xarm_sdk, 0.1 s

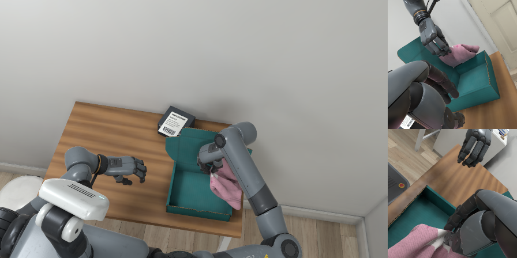R 515 -227 183, 3 -17 -98, -12 98 -18, 0, tips 18 40 122, 24 56 125, 6 56 124, -13 50 121. L 420 15 152, 15 -31 -94, -44 83 -34, 25, tips 17 -26 124, 25 -67 125, 6 -68 125, -14 -68 121. Base. Camera -161 -246 1323, 59 8 -81, 24 -97 8
right.set_servo_cartesian([514.8, -227.0, 182.8, -169.8, 0.4, -172.7])
right.set_gripper_position(0)
right.move_thumb(17.7, 40.4, 122.1)
right.move_index(24.3, 56.2, 124.7)
right.move_middle(5.6, 56.5, 124.1)
right.move_ring(-12.8, 50.0, 121.2)
left.set_servo_cartesian([419.5, 15.4, 151.7, -160.0, -0.5, -152.5])
left.set_gripper_position(222)
left.move_thumb(17.1, -25.9, 123.7)
left.move_index(25.4, -67.3, 124.7)
left.move_middle(5.6, -67.6, 124.7)
left.move_ring(-14.4, -67.7, 121.2)
base.move(0.0, 0.0, 0.0)

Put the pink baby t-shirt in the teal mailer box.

right.set_servo_cartesian([514.0, -218.7, 177.7, -169.2, 0.2, -172.7])
right.move_thumb(20.3, 64.0, 111.1)
right.move_index(23.3, 39.3, 117.5)
right.move_middle(5.6, 48.5, 120.3)
right.move_ring(-13.0, 50.8, 121.2)
left.set_gripper_position(224)
left.move_thumb(17.0, -26.0, 123.7)
left.move_index(25.9, -68.0, 124.3)
left.move_middle(5.6, -67.4, 124.2)
left.move_ring(-14.0, -67.4, 121.2)
